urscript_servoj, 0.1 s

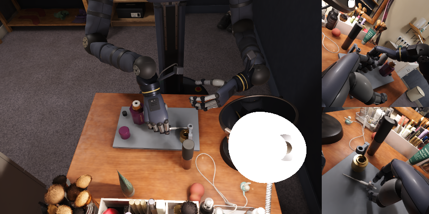R joints 29 21 -41 96 17 -69 45, 571 -86 36, -1 17 -98, 100 2 0, 12, tips 15 28 124, 15 66 125, 6 43 74, -10 40 66, -22 39 60. L joints 12 13 -11 86 91 -68 3, 481 30 110, -39 -89 -22, -92 40 0, 68, tips 15 -6 125, 21 -88 125, 4 -88 125, -12 -89 122, -27 -89 109. Torso joints 699. Camera 991 -106 674, -63 1 -78, 8 100 -5
servoj([0.4990, 0.3705, -0.7228, 1.6672, 0.2981, -1.2096, 0.7852]) # right
rq_move(223) # right
set_thumb([0.015, 0.028, 0.124]) # right
set_index([0.015, 0.066, 0.125]) # right
set_middle([0.006, 0.043, 0.074]) # right
set_ring([-0.010, 0.040, 0.066]) # right
set_little([-0.022, 0.039, 0.060]) # right
servoj([0.2060, 0.2255, -0.1850, 1.5078, 1.5913, -1.1856, 0.0469]) # left
rq_move(75) # left
set_thumb([0.015, -0.006, 0.125]) # left
set_index([0.021, -0.088, 0.125]) # left
set_middle([0.004, -0.088, 0.125]) # left
set_ring([-0.012, -0.089, 0.122]) # left
set_little([-0.027, -0.089, 0.109]) # left
set_torso([0.699])

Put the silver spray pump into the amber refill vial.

servoj([0.4919, 0.3667, -0.7256, 1.6555, 0.2891, -1.1940, 0.7863]) # right
rq_move(241) # right
set_thumb([0.015, 0.031, 0.123]) # right
set_index([0.016, 0.062, 0.125]) # right
set_middle([0.006, 0.043, 0.073]) # right
set_ring([-0.010, 0.040, 0.065]) # right
set_little([-0.021, 0.039, 0.058]) # right
set_thumb([0.015, -0.005, 0.125]) # left
set_index([0.021, -0.089, 0.126]) # left
set_middle([0.004, -0.089, 0.125]) # left
set_little([-0.027, -0.090, 0.109]) # left
